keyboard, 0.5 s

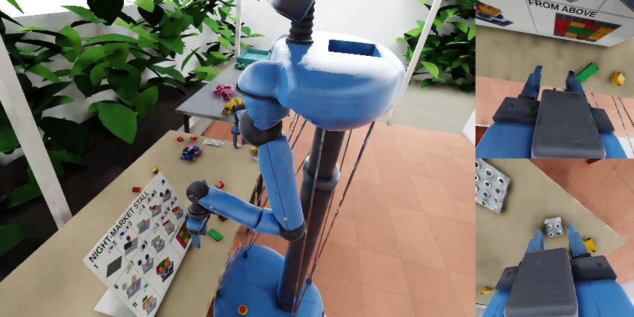R 51 863 1483, 0 100 0, 88 0 48, 48. L -102 811 683, 0 100 0, 28 0 96, 50. Base. Camera 898, 3 55 83, 100 -5 0

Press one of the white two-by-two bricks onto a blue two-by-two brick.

R> f14 x40
